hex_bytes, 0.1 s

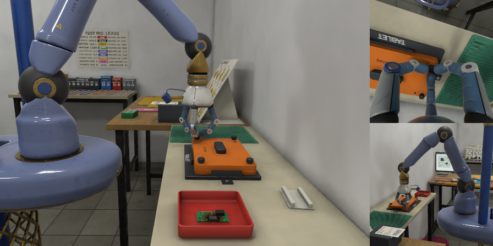R 38 208 754, 1 100 -2, 25 1 97, 13, tips 0 -15 130, 12 7 130, -13 6 130. Base. Camera 1047, 0 22 98, 100 -1 0

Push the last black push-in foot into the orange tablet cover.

7FE8007EE800800800E3D800810800800800800800800800800800800
